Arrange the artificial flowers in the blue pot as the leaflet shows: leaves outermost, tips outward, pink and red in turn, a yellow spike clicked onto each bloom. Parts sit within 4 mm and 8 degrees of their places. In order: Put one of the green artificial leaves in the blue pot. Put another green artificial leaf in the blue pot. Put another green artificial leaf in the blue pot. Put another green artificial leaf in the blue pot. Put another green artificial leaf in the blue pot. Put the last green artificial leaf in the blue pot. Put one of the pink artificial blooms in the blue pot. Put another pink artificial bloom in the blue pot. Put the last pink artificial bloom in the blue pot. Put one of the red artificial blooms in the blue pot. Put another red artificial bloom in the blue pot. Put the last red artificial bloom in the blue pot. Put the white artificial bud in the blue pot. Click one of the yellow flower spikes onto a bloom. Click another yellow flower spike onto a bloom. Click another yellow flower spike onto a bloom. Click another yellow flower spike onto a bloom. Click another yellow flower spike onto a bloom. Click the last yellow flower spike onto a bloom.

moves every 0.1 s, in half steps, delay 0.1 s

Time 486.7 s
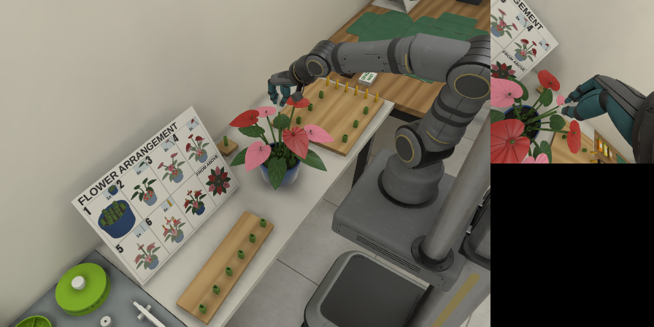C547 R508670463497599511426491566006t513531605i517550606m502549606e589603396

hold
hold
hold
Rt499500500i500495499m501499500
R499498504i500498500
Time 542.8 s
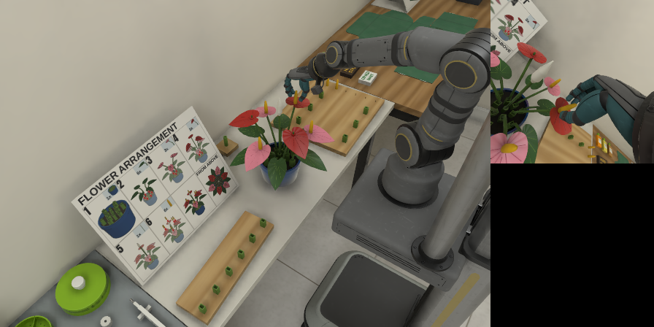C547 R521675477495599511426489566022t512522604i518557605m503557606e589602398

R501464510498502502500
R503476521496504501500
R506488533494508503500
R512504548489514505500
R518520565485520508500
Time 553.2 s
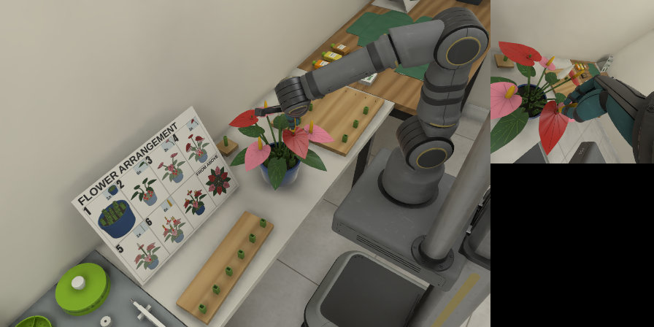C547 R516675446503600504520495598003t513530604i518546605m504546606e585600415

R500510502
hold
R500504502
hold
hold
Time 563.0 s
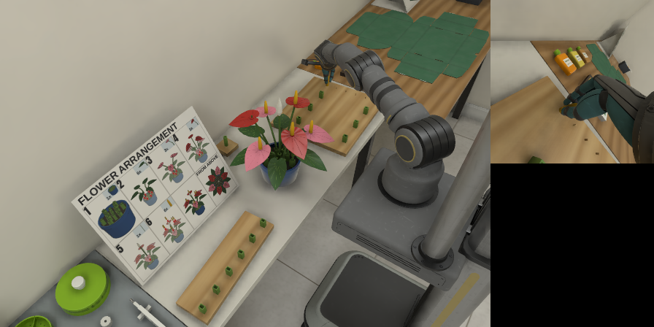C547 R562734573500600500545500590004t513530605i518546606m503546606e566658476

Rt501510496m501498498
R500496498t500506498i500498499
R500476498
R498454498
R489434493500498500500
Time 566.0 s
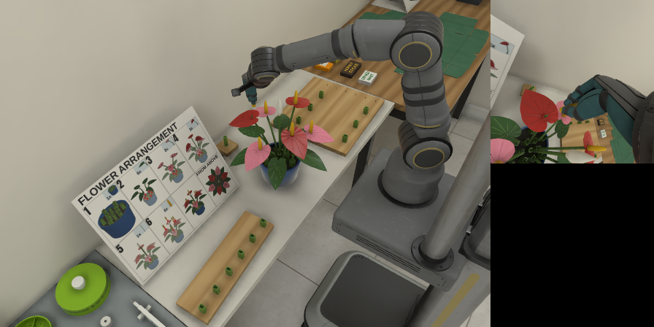C547 R489672468503600506469495595002t513532604i518545605m503547605e570603418

R492514487
R497508496
hold
hold
hold
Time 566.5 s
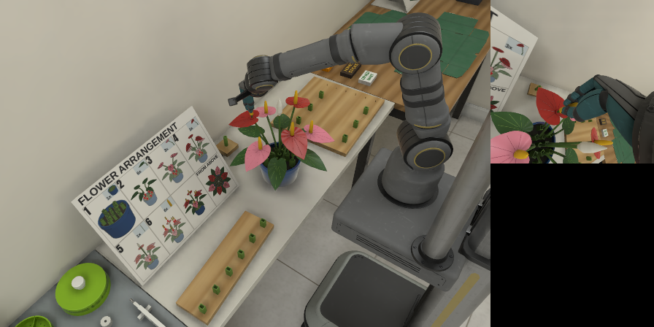C547 R488674464504600506469496595002t513531604i518545605m504547605e569603418

hold
hold
R501498504
hold
hold
R499500504
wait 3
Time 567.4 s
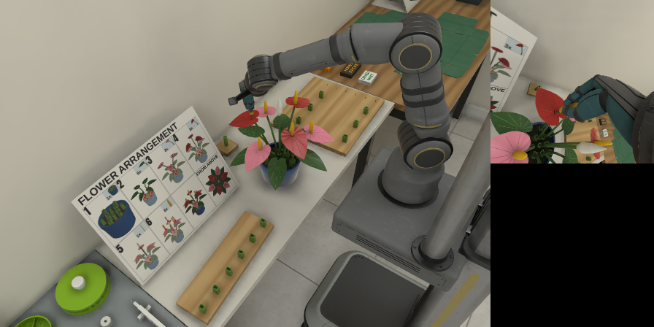C547 R488674465504600506469496595002t513531604i518545605m504547605e569603418

R500502500506500501500
R500506498510500501500
R500508498
R500508500506500501500
R500508502
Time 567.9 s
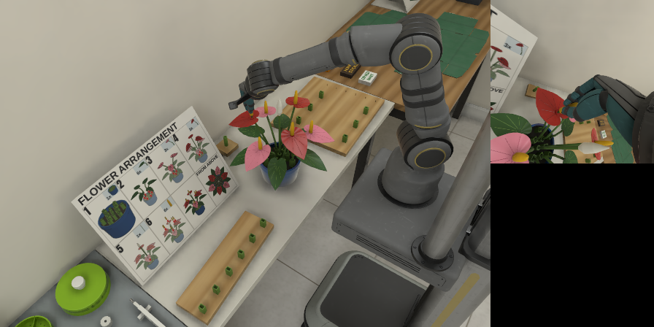C547 R488675465503599510469491595002t513531604i518545605m504547605e568603418

R500510502
hold
hold
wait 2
R502502502
R502506502
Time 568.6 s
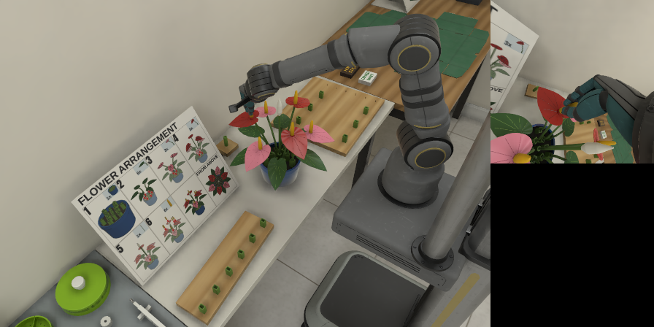C547 R488677465503599511469491595002t513531604i518545605m504547605e568603417

R500508502
R500508502
hold
hold
hold
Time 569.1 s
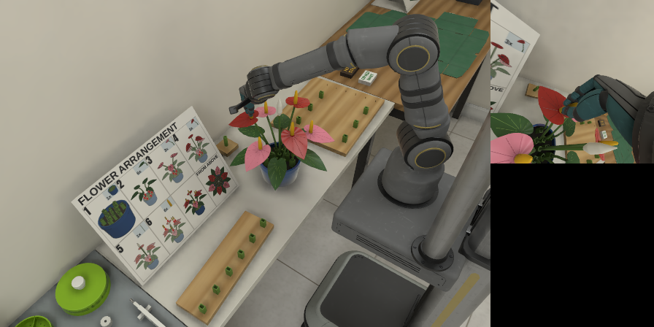C547 R488678465503599511469490595002t513531604i518545605m504547605e567604418

hold
R501502504498500500500
R501500508496500499500
R503500510496500501500
R502500512496500501500
hold
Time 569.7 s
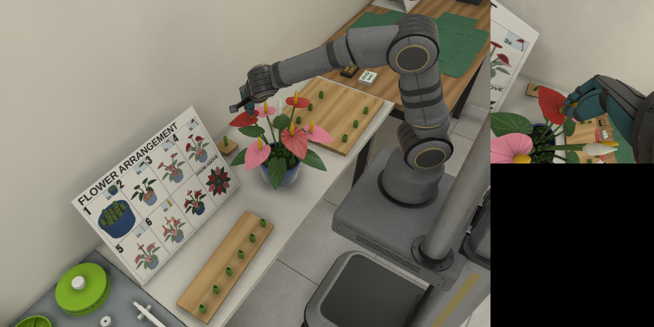C547 R488678465503600509469492595002t513531604i518545605m504547605e567604418

hold
R500500502498500500500
hold
hold
hold
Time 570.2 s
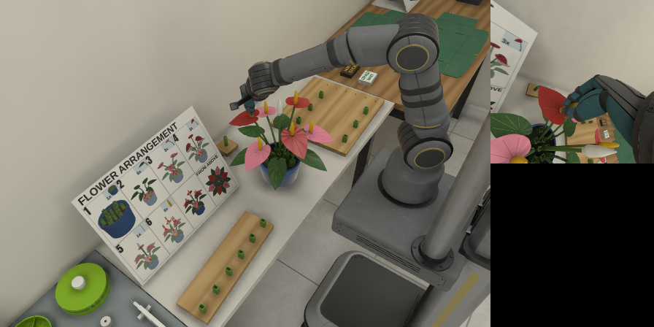C547 R488678466503600508469493595002t513531604i518545605m504547605e568604418

Rt500504499i500499499m500497499
Rt500501500i500499500m500499500
Rt500499500i500501500m500501500
Rt500499500i500501500m500501500
Rt500498500i500502500m500502500
Rt500497500i500503500m500503500
Rt500494500i500508500m500507500
R500500502t500493500i500510500m500508500
Rt500495500
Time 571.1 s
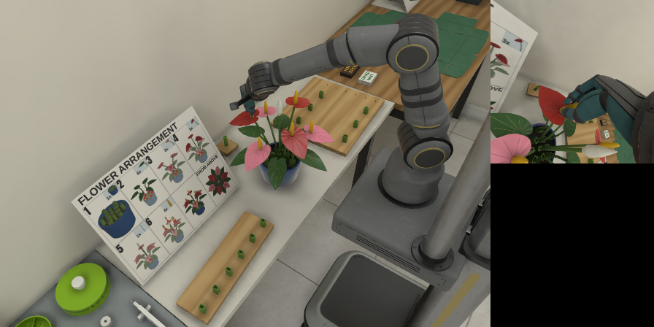C547 R488678466503600508469494595011t513527604i518549605m503551606e568604418

hold
hold
hold
R502496502
R502480500
R502458496
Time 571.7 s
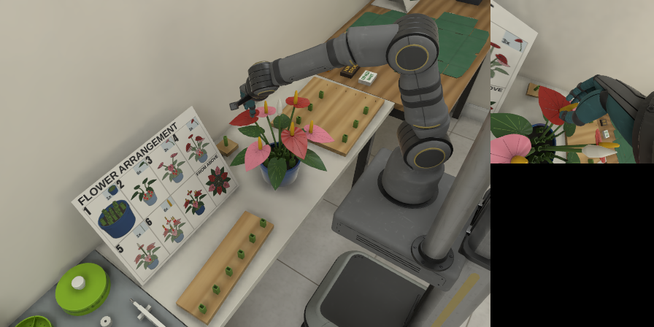C547 R488677466503600508469494595022t513522604i518557606m503557606e568603418

R503440492
R507430489500498498500
R519420480499492494500
R534412468498484488500
R558406453494476483500
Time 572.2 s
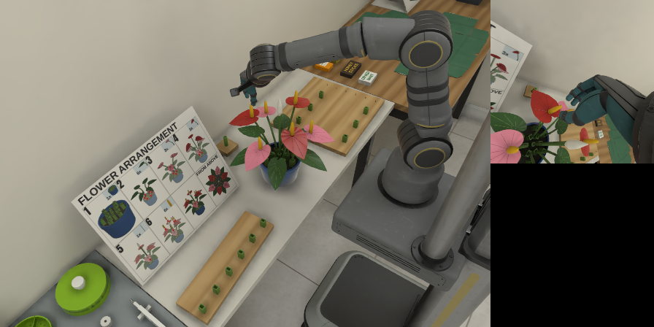C547 R491662463505600508465495594023t513522604i518557606m503557606e575601417

R580406440494474481500
R598412428494480485500
R605416423
R609426417500504500500
R609436417503518510500
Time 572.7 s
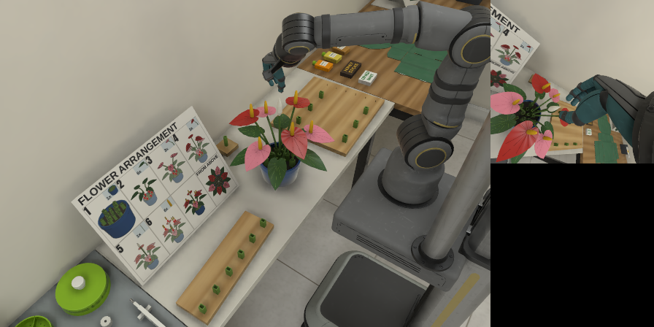C547 R511643447512599506454500589023t513522604i518557606m503557606e598601416

R600462428504526515500
R584490442504528517500
R557528463503520510500
R533554482501512506500
R515550494
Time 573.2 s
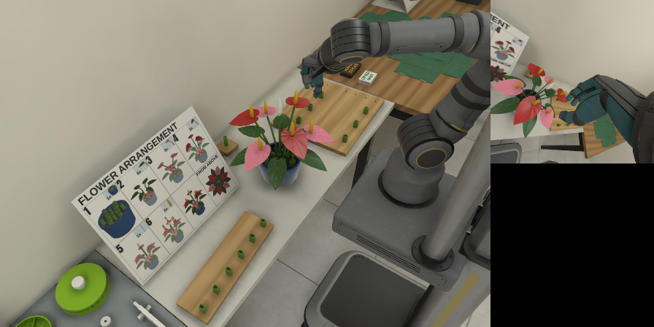C547 R526641435503600508468493594023t513522604i518557606m503557606e613605414

hold
hold
hold
hold
hold
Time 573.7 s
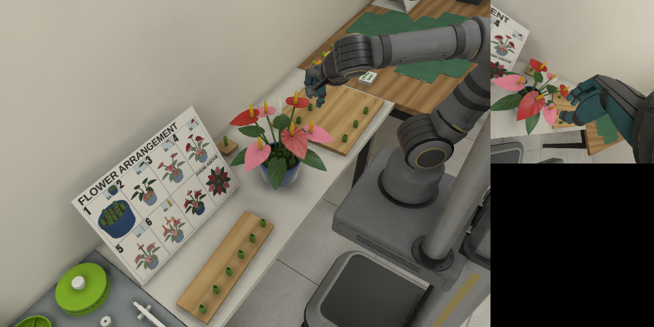C547 R528646435502600508469493595023t513522604i518557606m503557606e615606413

hold
hold
hold
hold
hold
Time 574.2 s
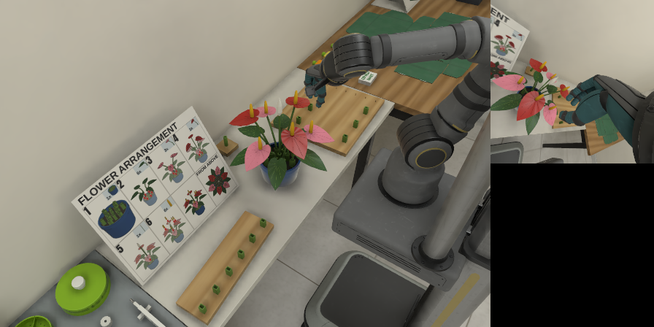C547 R528646435502600508469493595023t513522604i518557606m503557606e615606414

done
